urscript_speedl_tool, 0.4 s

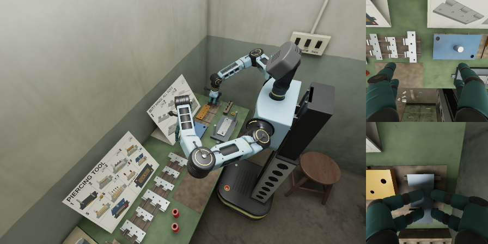R 174 985 1049, 0 100 0, 50 0 86, 10, tips 19 -13 109, 19 14 109, -19 14 108, -19 -13 109. L -46 781 608, 0 100 0, 49 0 87, 112, tips 19 66 131, 19 -66 131, -19 -66 131, -19 66 131. Base. Camera 1002, -6 75 66, 100 8 0

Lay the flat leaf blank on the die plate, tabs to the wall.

speedl(in_tool([-0.025, -0.031, -0.028, 0.00, 0.00, 0.23]), a=5) # right
rq_move(255) # right
set_thumb([0.000, 0.000, 0.000]) # right
set_index([0.000, 0.000, 0.000]) # right
set_middle([0.000, 0.000, 0.000]) # right
set_ring([0.000, 0.000, 0.000]) # right
speedl(in_tool([0.000, 0.000, 0.000, 0.00, 0.00, 0.00]), a=5) # left
rq_move(0) # left
set_thumb([0.000, 0.000, 0.000]) # left
set_index([0.000, 0.000, 0.000]) # left
set_middle([0.000, 0.000, 0.000]) # left
set_ring([0.000, 0.000, 0.000]) # left
set_base([0.000, 0.000, 0.000])
